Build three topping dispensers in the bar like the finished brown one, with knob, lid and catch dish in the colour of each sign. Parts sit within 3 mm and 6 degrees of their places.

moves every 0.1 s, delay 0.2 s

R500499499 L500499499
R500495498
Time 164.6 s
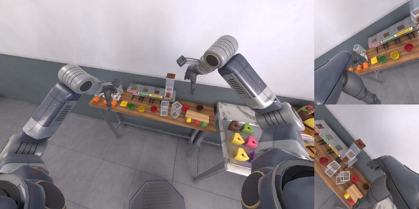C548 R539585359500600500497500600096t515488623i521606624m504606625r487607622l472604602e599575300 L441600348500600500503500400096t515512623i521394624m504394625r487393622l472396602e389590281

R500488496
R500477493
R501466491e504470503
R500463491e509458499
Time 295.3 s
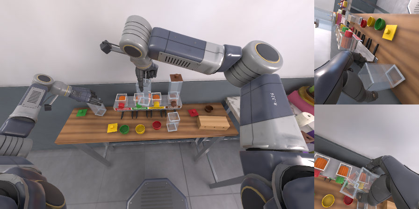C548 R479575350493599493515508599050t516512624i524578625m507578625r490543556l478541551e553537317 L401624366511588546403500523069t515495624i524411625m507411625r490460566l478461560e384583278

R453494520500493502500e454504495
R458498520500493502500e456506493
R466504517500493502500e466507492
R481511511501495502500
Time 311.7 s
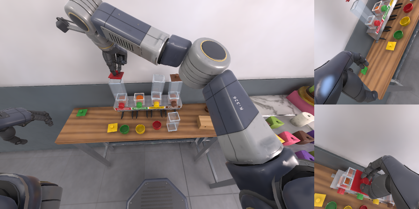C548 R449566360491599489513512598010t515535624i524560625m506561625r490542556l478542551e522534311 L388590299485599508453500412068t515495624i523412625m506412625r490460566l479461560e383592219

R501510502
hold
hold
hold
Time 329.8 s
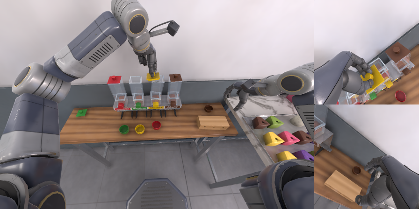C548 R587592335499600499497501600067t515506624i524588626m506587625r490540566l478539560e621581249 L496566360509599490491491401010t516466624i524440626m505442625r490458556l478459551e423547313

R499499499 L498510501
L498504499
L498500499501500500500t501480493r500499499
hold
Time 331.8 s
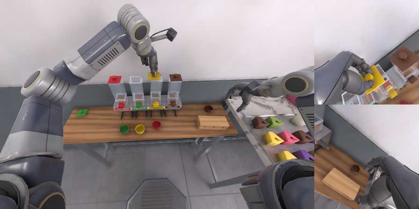C548 R588593335499600499497501600067t515506624i524588626m506587625r490540566l478539560e621581250 L495571365508600495489496401010t516467625i524441625m506443624r490457556l478459551e421551314

L503512496504500505500t501478492i498510496m499508497
hold
hold
L496510500
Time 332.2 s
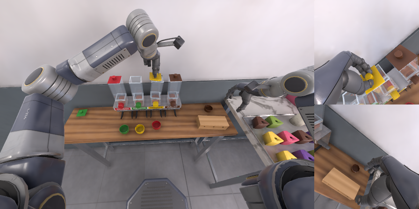C548 R588593335499600499497501600067t515506624i524588626m506587625r490540566l478539560e620581250 L497572364502600502489502401010t516466624i524440626m505442624r490457556l478459551e422549314

hold
hold
hold
L498503499
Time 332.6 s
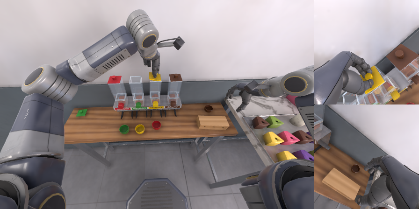C548 R588593335499600499497501600067t515506624i524588626m506587625r490540566l478539560e621581250 L497572364501600502489502401010t516466624i524440626m505442624r490457556l478459551e422549314

L498497499498500498500
L498491499497500494500
L497487499496500490500
L497489498496500489500e490504497
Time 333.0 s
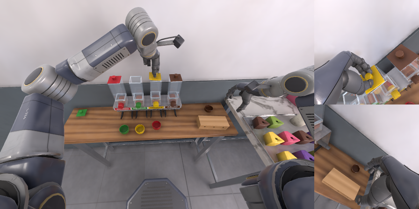C548 R588593335499600499497501600067t515506624i524588626m506587625r490540566l478539560e621581249 L496570364504600500489500401010t515466624i524440626m505442625r490457556l478459551e422549313

L497494498496500490500
L498502498497501493500
L499508499
L500506499500500499500
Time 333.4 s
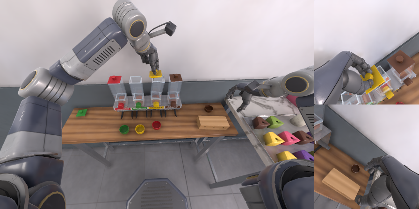C548 R588593335499600499497501600067t515506624i524588626m506587625r490540566l478539560e621581249 L496568363518598494489496401010t515466624i524440626m505442625r490457556l478459551e419552313

hold
Lt502480493m500510495
hold
hold
L498502499
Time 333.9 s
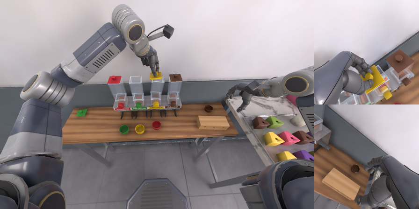C548 R588593335499600499497501600067t515506624i524588626m506587625r490540566l478539560e621581249 L497570363519598493489496401010t515466624i524440626m505442625r490457556l478459551e418553312

L498504500500500501500
L497504501
L495504502
L494505502500499500500
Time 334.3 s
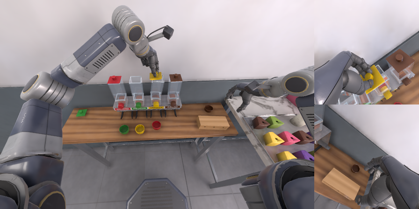C548 R588593335499600499497501600067t515506624i524588626m506587625r490540566l478539560e621581249 L496571364518598494489496401010t516466624i524440625m505443624r490457556l478459551e418554312

L495506502
L497508501501500502500
L499500499500500500500i498510497m501508497
hold
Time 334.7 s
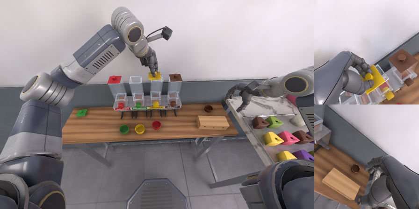C548 R588593335499600499497501600067t515506624i524588626m506587625r490540566l478539560e621581250 L495571365518598495489497401010t516467625i524441625m505443624r490457556l478459551e417554313

hold
hold
L499500498
hold
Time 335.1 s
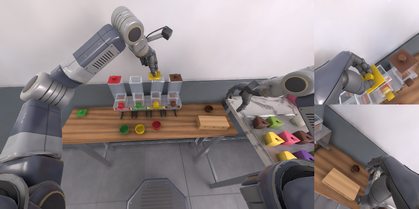C548 R588593335499600499497501600067t515506624i524588626m506587625r490540566l478539560e621581249 L495571365518598495489497401010t517466624i524440626m506442625r490457556l478459551e418554312

R496498500t500499500i500501500m500501500 L499497499
R487495504 L499488499
R475491508500500501500m500501500 L498479499
R464485513 L494475497
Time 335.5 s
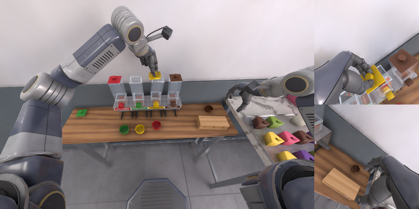C548 R587592335499600499498501600067t515505624i524588626m506588625r490540566l478539560e621580251 L495570365518598495489497401010t517466624i524440626m506442625r490457556l478459551e418553312

R457481517500499502500e497478542 L485477496
R454479518500499502500e494475544 L471486494
R453479518500500502500e488476547 L459494492t500480492m499510495
R453479518500500502500e484477546 L452499490e464507482
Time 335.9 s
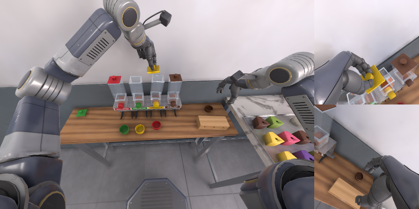C548 R571586342497600499497501600068t515505624i524588626m506588625r490540566l478539560e620571268 L491560364518598495489497401010t517466624i524440626m506442625r490457556l478459551e415549311

R453480518501499502500e480477543 L450501489
R454480518501499502500e477479541 L451502489
R455480518500500502500e474479540 L452502490
R455480518500500502500e469479538 L456502491
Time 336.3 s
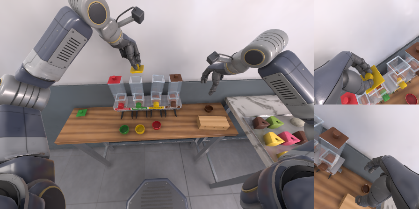C548 R551578350494600499496501600068t515505624i524588626m506588625r490540566l478539560e612561287 L471561360519598495489497401010t516466624i524440626m505442625r490457556l478459551e400554302

R454481518501499502500e467479534 L463500492
R452486515501499502500e467484530 L473500494
R450491511501500503500e464487528 L483499496
R449495508e463489525 L493499497
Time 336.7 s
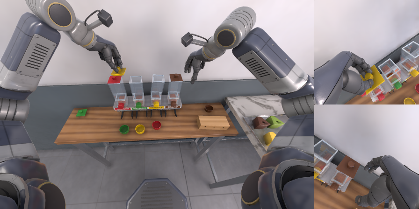C548 R531569359491600499495501600068t515505624i524588626m506588625r490540566l478539560e598552302 L453561357519598495489497401010t516466624i524440626m505442625r490457556l478459551e391557294

R451498506500499502500
R456502504500499502500
R466508502501500502500
R481513500
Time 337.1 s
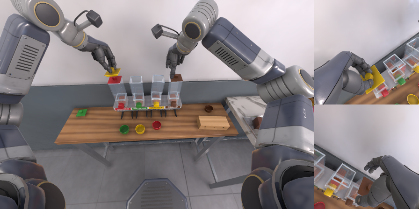C548 R509567363488599498494501600068t515505624i524588626m506588625r490540566l478539560e583548312 L450561356519598495489497401010t516466624i524440626m505442625r490457556l478459551e390557293

R493514499500500501500 L501499499
hold
R501502499
hold
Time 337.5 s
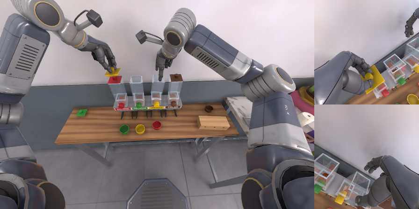C548 R501572364487599499494501600068t515505624i524588626m506588625r490540566l478539560e579551314 L450561357519598495489497401010t516466624i524440626m505442625r490457556l478459551e390557293

hold
hold
hold
R503499498 L502499498
L503499498
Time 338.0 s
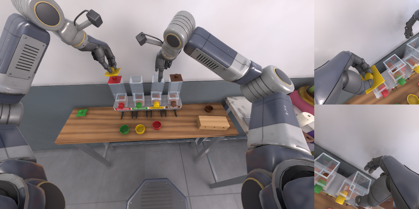C548 R501573364487599499494500600068t515505624i524588626m506588625r490540566l478539560e579551314 L450561357519598495489497401010t516466624i524440626m505442625r490457556l478459551e390557293

R502500499
Re502498499
hold
hold
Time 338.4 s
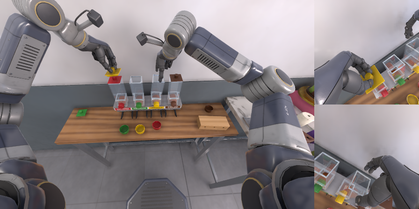C548 R502573364487599499494500600068t515505624i524588626m506588625r490540566l478539560e580551314 L450561356518598495489497401010t516466624i524440626m505442625r490457556l478459551e390557293

R500505498
R499511498 Lt501481493m500511494
R499514499501500500500
R499513499
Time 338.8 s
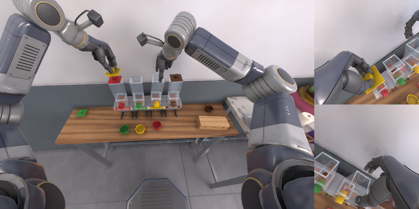C548 R502575364487599499494501600068t515505624i524588626m506588625r490540566l478539560e580552314 L450561356518598495489497401010t516466624i524440626m505442625r490457556l478459551e390557293

R499511498
R499507499
R500503499
hold
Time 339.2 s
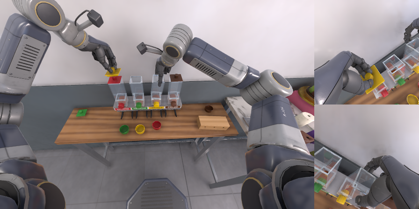C548 R501580364487599500494500600068t515505624i524588626m506588625r490540566l478539560e581555314 L450561356518598495489497401010t516466624i524440626m505442624r490457556l478459551e390557293

hold
Rt500504500i500498500m500496500
R500500498t500505500m500495500
R500501498t500505500i500498500m500495500
Rt500505500i500497500m500495500
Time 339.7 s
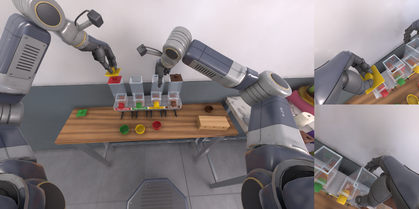C548 R501581364487599500494500600065t515507624i524588626m506586625r490540566l478539560e581555314 L450561356518598495489497401010t516466624i524440626m505442624r490457556l478459551e390557293

R500501499t500504500m500495500
Rt500504500i500497500m500495500
R500501499t500504500i500497500m500499500
Rt500499500i500496500
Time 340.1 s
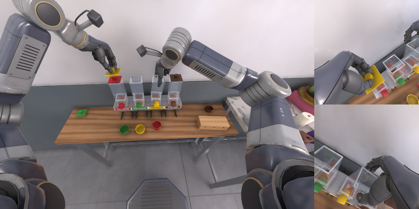C548 R501581364487599500494500600056t515512624i524584626m506581626r490540566l478539560e581556314 L450561356518598495489497401010t516466624i524440626m505442624r490457556l478459551e390557293

Ri500496500
R501498499i500496500
R501491499t500502500i500500499
R500484499499500500500t501510499i500497499m500496499r500501499l500501499
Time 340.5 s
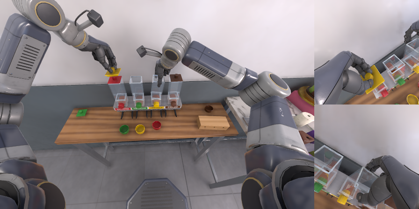C548 R501581364487599500494500600055t515511624i524581626m506581626r490540566l478539560e581556314 L450561356518598495489497401010t516466624i524440626m505442624r490457556l478459551e390557293

R498485502495501498500t501518498i499493499m500492498r500500497l501500497
R496491505492501497500t501521497i499490499m500490497l501500497e482487506
R496500504494501497500r500500497l501501497e487492504
R498506502497501498500t501521497i499489499m499489498r500500497l501501497
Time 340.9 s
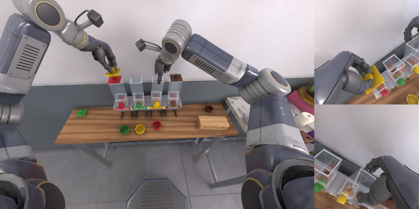C548 R500576365488599495495505600051t515514624i524580625m506580625r490540564l479539558e576551315 L450561356518598495489497401010t516466624i524440626m505442624r490457556l478459551e390557293

R500506500r500500497
Rr500500497l500500498
hold
Rm500490498r500501497l500500498
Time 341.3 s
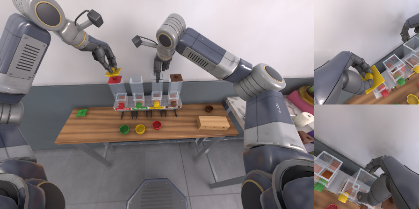C548 R499578366491599490496509599050t515513624i523579625m506579625r491540560l479540555e574551316 L450561356519598495489497401010t516466624i524440626m505442624r490457556l478459551e390557293

hold
R502502499
R502502499499500500500r499501499l500501499
R503498500498500504500
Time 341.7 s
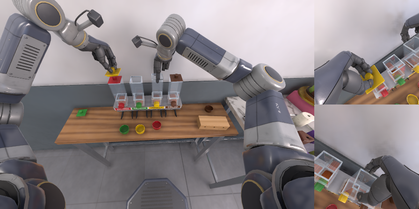C548 R499578366491599490496509600050t515513624i523579625m506579625r491541557l479540552e574551316 L450561357519598495489497401010t516466624i524440626m505442624r490457556l478459551e390557293

R504494500498500508500
R503496500499501507500r500501499l500501499
R502500500
R504504502
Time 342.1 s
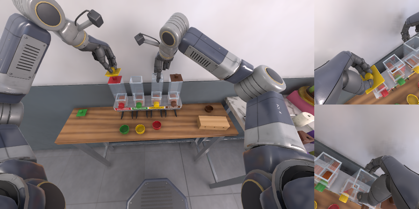C548 R500576366484598488495511599050t515513624i523579625m506579625r490542557l479541552e577553315 L450561356519598495489497401010t516466624i524440626m505442624r490457556l478459551e390557293

R506505504
R504503502501500499500
R500502498502499498500
R496501494504499497500
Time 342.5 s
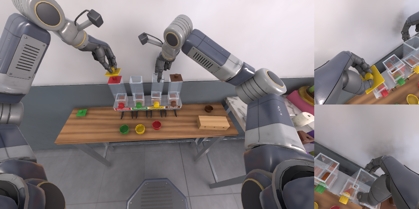C548 R501578367483598488496511599050t515513624i523579625m506579625r490542556l478542551e578554315 L450561356519598495489497401010t516466624i524440626m505442624r490457556l478459551e390557293

R494501492505500496500
R493502491505500495500
R493502491505500495500
R495501493504500497500
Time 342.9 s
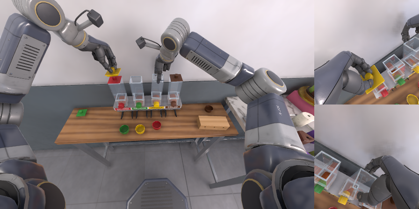C548 R499579366488599494496505600050t515513624i523579625m506579625r490542556l478542551e576553315 L450561356518598495489497401010t516466624i524440626m505442624r490457556l478459551e390557293

hold
R501499498
hold
Rt501518497i500491499m500491498r500501500
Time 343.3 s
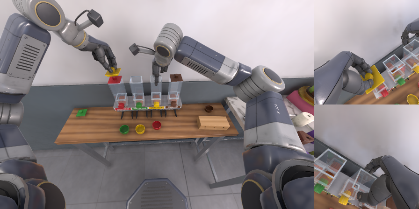C548 R498580364492600499496501600050t515513624i523579625m506579625r490542556l478542551e575552316 L450561356519598495489497401010t516466624i524440626m505442624r490457556l478459551e390557293

R501500499t500508500i500496500m500496500
R500501499t500499500i500501500m500501500r500499500
Rt500498500i500502500m500502500r500499500e500499500
R501502499t500498500i500503500m500503500
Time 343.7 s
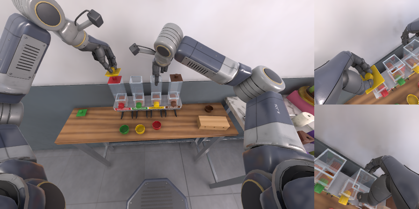C548 R498580364492600499496501600052t514512625i524580626m506580625r490543556l478542551e575552316 L450561356519598495489497401010t516466624i524440626m505442624r490457556l478459551e390557293

R501501499t500497500i500504500m500504500
R501499498t500494500i500506500m500506500r500500503l500499503
R500490498r500499503
R501480499t501497500i500503500r500499507l501498506
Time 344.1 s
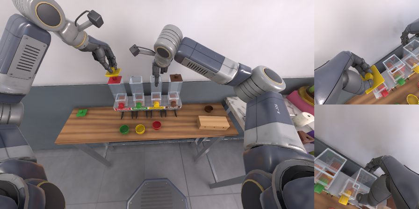C548 R498580364492600498496501600061t514508625i524585626m506585625r490542557l478541552e575552316 L450561356518598495489497401010t516466624i524440626m505442624r490457556l478459551e390558293

R508476498
R518477497l500500503e512488494 Lt500482494m501512494
R534484496r500500502l500500502
R547493496r500500502 L502499499
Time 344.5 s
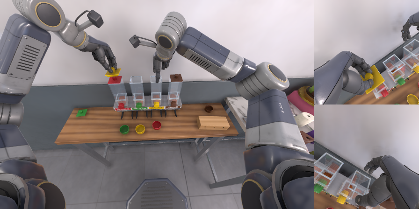C548 R501571363492600498496501600067t515505625i524587626m506587625r490541563l479540557e577548314 L450561356519598495489497401010t516466624i524440626m505442625r490457556l478459551e390557293

R554497497 L511500500t500482494i498509497m499511494
R555498496l500500501e537508478 L521502502t500486496i499507498m499509495
R554501492r500500501e539509473 L535502504
R552506488 L546501506
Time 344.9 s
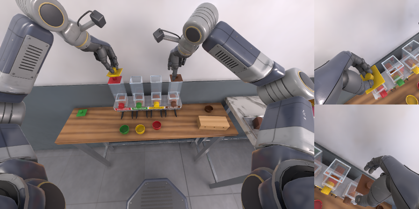C548 R523569362492600499496501600067t515505624i524587626m506587625r490541565l479539559e594551306 L455561357519598494489497401010t515467624i524440626m506442624r490457556l478459551e392557295

R549511483 L553500507
R547516479 L554501507500499500500
R546518478e529522463 L553503506e536489522
R545519478e526521460 L551504506e535491519
